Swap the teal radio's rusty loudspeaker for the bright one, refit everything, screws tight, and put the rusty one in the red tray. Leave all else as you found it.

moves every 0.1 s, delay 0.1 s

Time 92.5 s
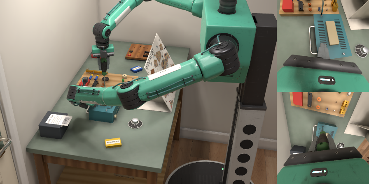C532 R450752701500600501592500538033e507666768 L439784669533570564589501454000e489712580

R501504501500438499500e500510502
R501504501500438499500e499508500
R501504501500439500500e500506501
R501504501500439500500e500506501
R501504501500442500500e499508500
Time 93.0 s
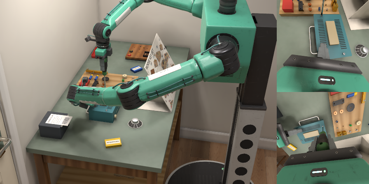C532 R450752701500600500506500600033e507669769 L439784669533570564589501454000e490712580

R501504501500464499500
hold
R501504501500497500500
hold
hold
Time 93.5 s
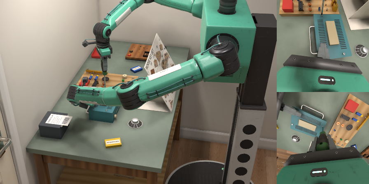C532 R450752701500600500464500593033e508669770 L439784669533570564589501454000e490712580

R501495501 L503499499
R501486500 L503490499499500500540
R502478498500501500500 L504475499499501501540
R504476496499504500500 L506463499501504504540
R505484495497517500500e501493500 L510465498504515513500
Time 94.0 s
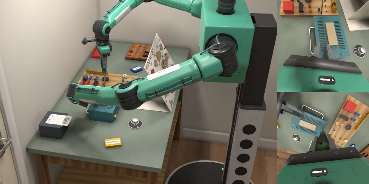C532 R450746701500600500465500594033e509666771 L440778669533571562588501453042e489707575

R504492494494531500500e502498503 L511472497507528524500
R503498493491543500500e504502507 L512475497509536530500
R504500491489550500500e506503510 L514475497510539533500
R504499490489552500500e505502508 L515475497510539533500
R505498490489553499500e506501509 L516473497510540533500
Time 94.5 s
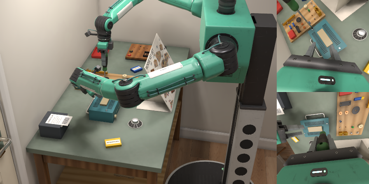C532 R452743697496599487533514593033e512665775 L446763668529578555538544418050e489699566

R506498489488553494500e504502506 L515473496510540534500
R505499490486552490500e503504505 L514473496510540534500
R505499489485550488500e504507507 L514475498510539533500
R505499489485550487500e504508507 L514473499510539533500
R505499490485551486500e504505506 L515473498510540533500
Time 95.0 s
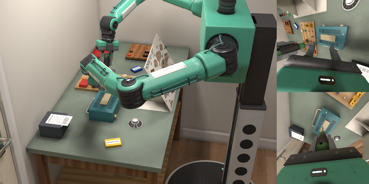C532 R454743691490595471596516521033e515667780 L453749666517583553446553434050e492694556

R505498490485550486500e504500505 L515472498510539533500
R505498490485549483500e503502504 L515474498510537532500
R506498490485548479500e501504502 L514475499510536530500
R506499491485546476500e500506501 L511481499507528523500
R505499491484546474500e501505502 L508486500505519516500
